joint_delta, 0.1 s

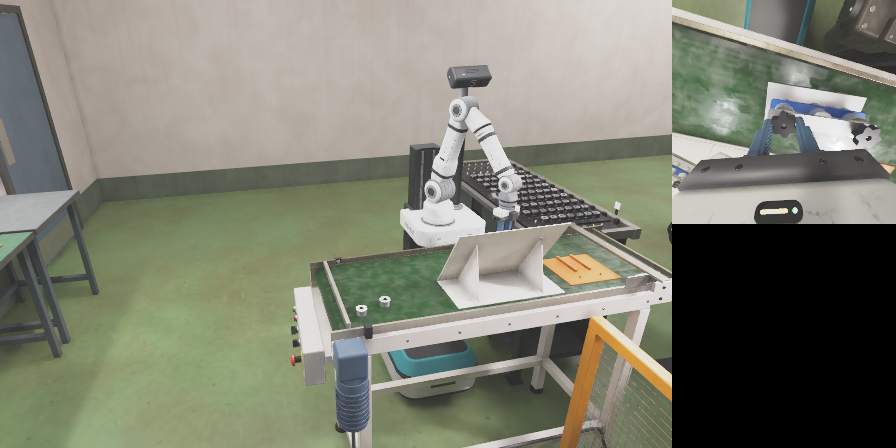R joints -24 10 131 0 39 4, 395 147 100, 0 0 -100, -34 94 0, 33. Torso joints 580. Base. Camera 1935 -857 932, -90 17 -41, 20 98 -3

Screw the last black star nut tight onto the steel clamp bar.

R497499502494495758487 B500500500
